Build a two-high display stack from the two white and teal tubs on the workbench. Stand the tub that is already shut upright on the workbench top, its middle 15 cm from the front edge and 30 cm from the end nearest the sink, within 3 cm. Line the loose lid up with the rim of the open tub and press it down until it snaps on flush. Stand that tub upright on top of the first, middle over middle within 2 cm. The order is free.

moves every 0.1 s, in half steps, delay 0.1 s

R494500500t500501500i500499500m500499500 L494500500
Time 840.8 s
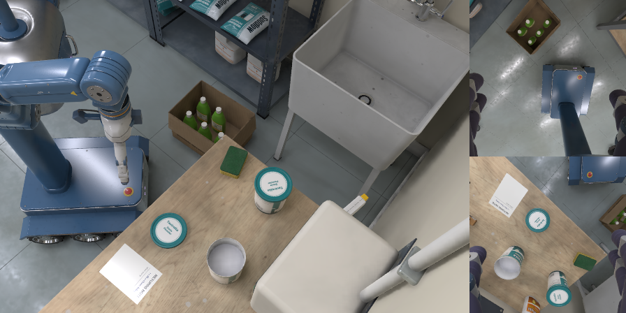C561 R446701370494600499493500600126t500425646i512574647m488574647e371674388 L463726543500600500506500400126t500575645i512426647m488426647e377670537

R500506498500506498500t500506502i500496501m500496501 L496496500
R512524496498512496500t500524506i500482505m500482505
R526546495496522494500t500507503i500495502m500495502 L496500500
R536562491494528490500t500525504i500480504m500480504
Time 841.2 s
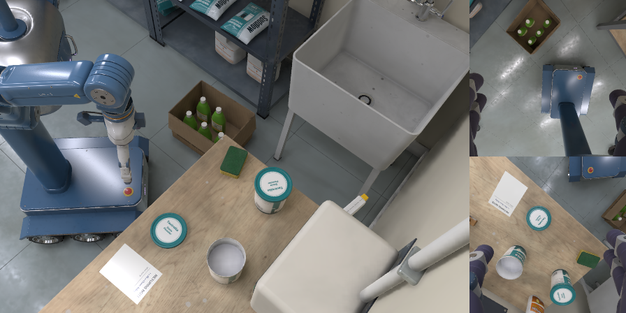C561 R449706369497600498501502600106t500440650i512563650m488563650e371674387 L463725543500600500506500400126t500575645i512426647m488426647e377670537

R542572489492532486500t500491496i500507497m500507497
R542574489492534484500t500511500i500491501m500491501
R540574491492536484500t500487496i500509497m500509497
R542574491490536484500t500489496i500508497m500508497 L494498500
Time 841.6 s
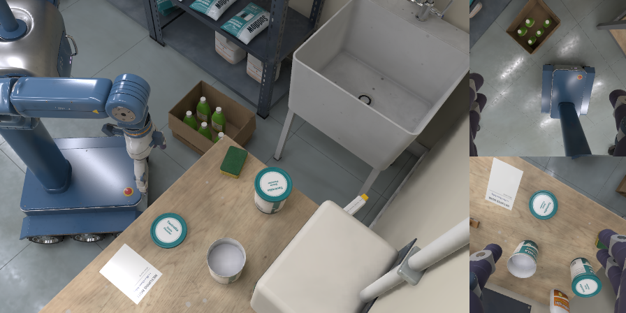C561 R459721367505600492525506597099t500444650i512559650m488559650e372676383 L463725543500600500506500400126t500575645i512426647m488426647e377670538

R542574491490534484500t500486496
R542574491492534484500
R534574491492534484500
R526574491492534484500
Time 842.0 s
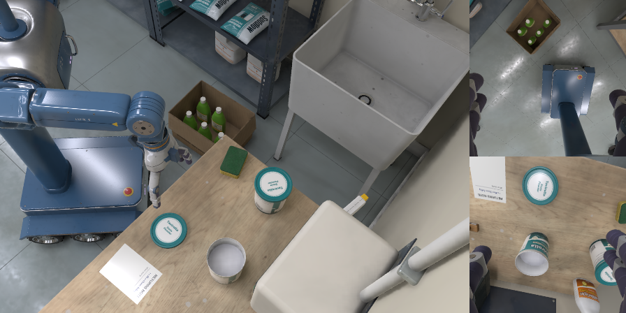C561 R469736365513598484548508587122t500430646i512569647m488569647e375679381 L463725543500600500506500400126t500575645i512426647m488426647e377670537

R512576494492534484500
R498578496492534486500
R482580498492536486500
R470580497492536486500
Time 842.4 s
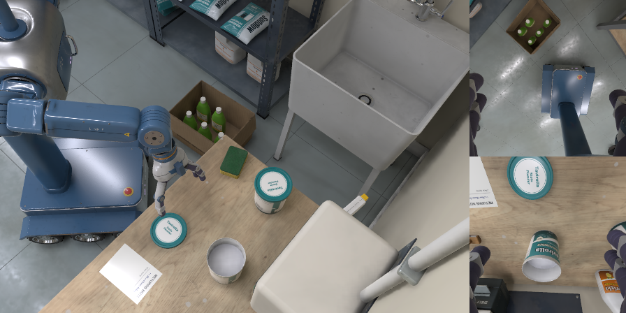C561 R471752364518595475568507573123t500429645i512569647m488569647e375682377 L463725543500600500506500400126t500575645i512426647m488426647e377670537

R460582499492536486500
R454580501492534486500
R452580501492534486500
R452582499492536488500
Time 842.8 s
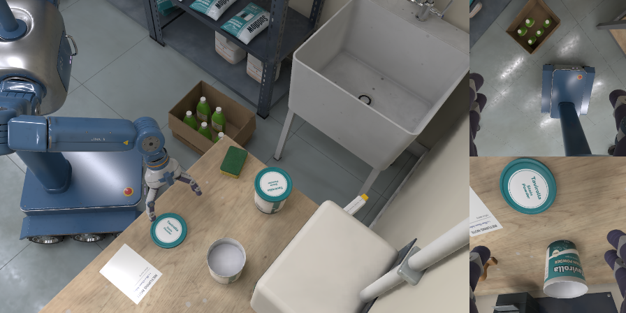C561 R464769365521591465584502554123t500429645i512569647m488569647e373687369 L463725543500600500506500400126t500575645i512426647m488426647e377670537

R452580497494536488500
R454576497494534488500
R460562497494528490500
R466546497494520494500
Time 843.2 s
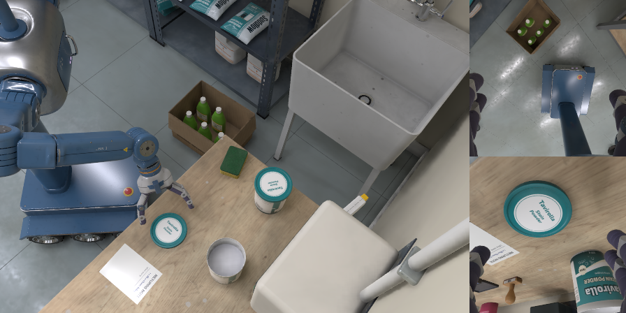C561 R457785365520588456594496534123t500429645i512569647m488569647e375695363 L463725543500600500506500400126t500575645i512426647m488426647e377670537

R476526496496512496500
hold
R488500494
hold
